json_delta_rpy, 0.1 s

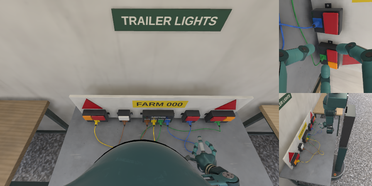R 311 -334 161, 91 -15 -40, 25 -55 79, 46, tips 0 -31 152, 27 16 153, -27 15 153. Base. Camera 103 4 900, 58 3 -81, 5 -100 0

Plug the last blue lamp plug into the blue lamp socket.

{"done": true}
